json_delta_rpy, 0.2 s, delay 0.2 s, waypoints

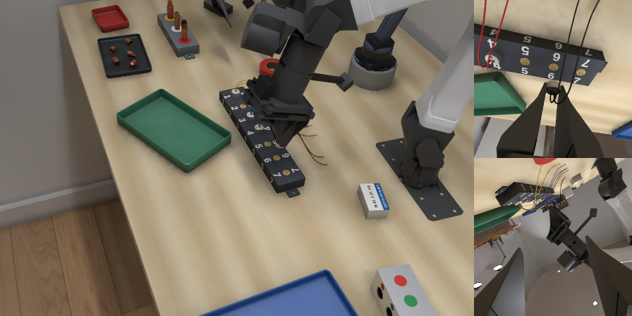R 259 -118 899, 3 96 -28, -94 12 30, 75. L 296 211 849, 33 3 -94, -10 100 0, 16. Camera 591 813 1450, -24 -67 -70, -96 29 4

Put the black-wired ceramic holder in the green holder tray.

{"left": {"position": {"x": 19.1, "y": -5.9, "z": 30.0}, "rotation": {"roll": 0.2, "pitch": -0.5, "yaw": -6.4}, "grip": 0.15}}
